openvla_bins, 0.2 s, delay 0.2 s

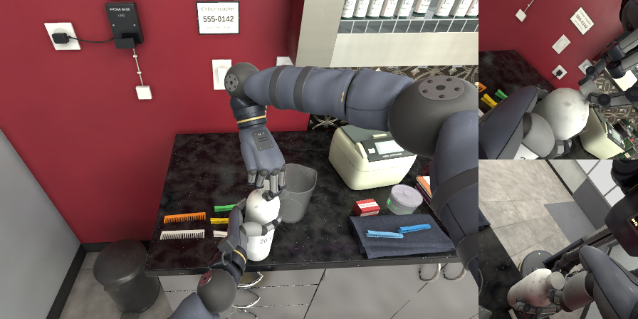R 56 59 568, -5 76 65, 43 60 -67, 24, tips 14 27 125, 24 66 125, 6 65 126, -10 41 57, -22 41 52. L 71 119 630, 85 -26 46, 52 56 -64, 60, tips 13 -14 123, 23 -95 127, 4 -84 125, -12 -89 122, -26 -98 106. Camera 1578, 0 -76 -65

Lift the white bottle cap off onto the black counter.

129 128 128 132 63 73 22 128 128 128 128 128 128 128 128 128 128 128 128 128 128 128 128 128 128 128 128 128 121 127 128 129 128 128 128 128 128 128 128 132 128 128 128 128
